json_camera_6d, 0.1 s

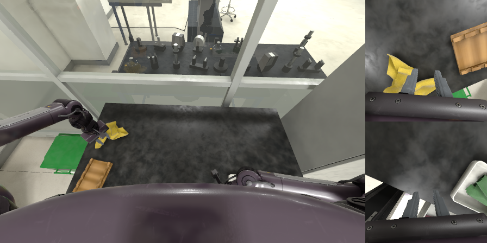R 162 352 631, -1 52 85, 87 -41 26, 28. L -433 102 765, 0 53 85, -60 68 -43, 34. Base. Head 0 58. Camera 1621, 0 -53 -85
{"right": {"position": [0.162, 0.352, 0.631], "rotation": [-0.485, -0.747, 0.454, 0.874, -0.409, 0.261], "gripper": 0.028}, "left": {"position": [-0.433, 0.102, 0.765], "rotation": [0.801, 0.506, -0.321, -0.599, 0.678, -0.425], "gripper": 0.034}, "base": [0.000, 0.000, 0.000], "head": [0.000, 1.011]}

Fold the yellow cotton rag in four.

{"right": {"position": [0.143, 0.311, 0.645], "rotation": [-0.577, -0.691, 0.434, 0.817, -0.489, 0.306], "gripper": 0.028}, "left": {"position": [-0.460, 0.107, 0.767], "rotation": [0.872, 0.415, -0.259, -0.489, 0.739, -0.463], "gripper": 0.034}, "base": [0.000, 0.000, 0.000], "head": [0.001, 1.011]}
